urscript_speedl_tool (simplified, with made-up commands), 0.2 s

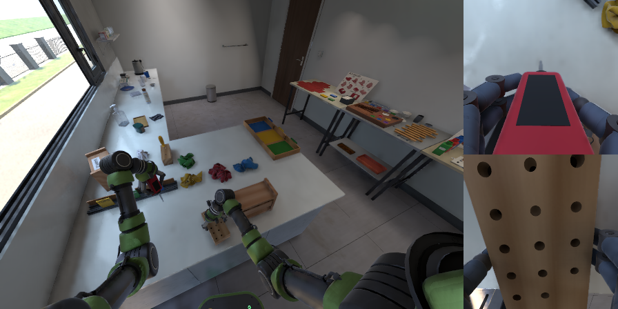R -92 873 358, 0 100 0, 86 0 52, 83, tips 0 -50 145, 12 50 146, -12 50 146. L -364 622 429, -1 100 -1, 63 1 78, 35, tips 0 27 144, 12 -26 146, -12 -24 146. Base. Head -6 43. Camera 1748, 0 69 73, 100 0 0

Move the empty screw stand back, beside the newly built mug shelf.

right: speedl(in_tool([-0.001, -0.006, 0.067, 0.00, 0.00, 0.00]), a=5)
right: rq_move(117)
right: set_thumb([0.000, 0.000, 0.000])
right: set_index([0.000, 0.000, 0.000])
right: set_middle([0.000, 0.000, 0.000])
left: speedl(in_tool([0.000, 0.000, 0.000, 0.00, 0.00, 0.00]), a=5)
left: rq_move(214)
left: set_thumb([0.000, 0.000, 0.000])
left: set_index([0.000, 0.000, 0.000])
left: set_middle([0.000, 0.000, 0.000])
set_base([0.000, 0.000, 0.00])
set_head([0.00, 0.00])
